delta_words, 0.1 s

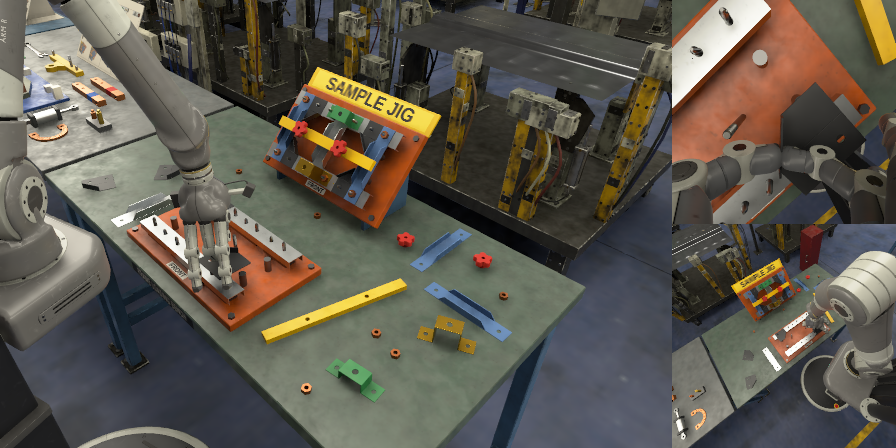R -233 721 858, 15 99 -8, -3 -8 -100, 0, tips 0 -13 157, 30 99 175, 0 6 158, -30 99 175. Base. Camera 812, 1 60 80, 100 -1 0

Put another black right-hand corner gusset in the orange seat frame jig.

R down 3 near 2 tipaway 0t500512492i500500500m500481487r500500500 B500500500
